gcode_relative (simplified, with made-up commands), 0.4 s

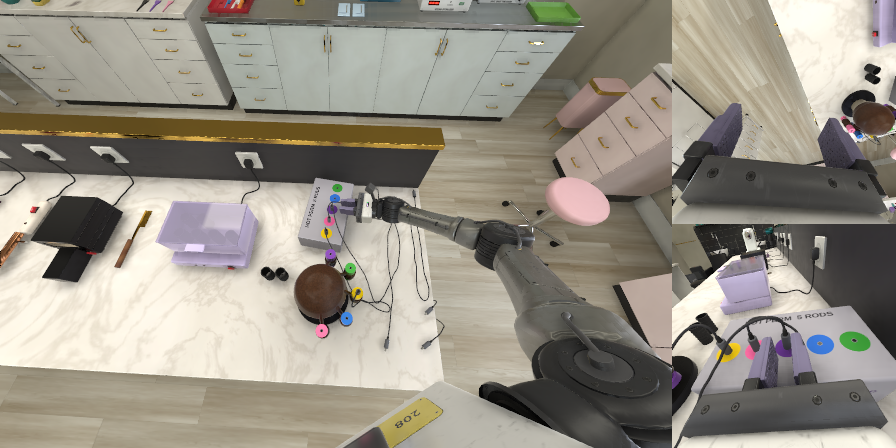R 574 -232 122, 58 80 -14, 81 -58 4, 20. L 299 470 480, 0 0 -100, 42 -91 0, 94. Base. Head -26 64. Camera 216 -27 821, 40 -19 -90, -44 -90 0

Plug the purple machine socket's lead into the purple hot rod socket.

T1 G91 G1 X-20.8 Y-40.2 Z-1.5 A-17.0 B-2.9 C15.6 S19.7
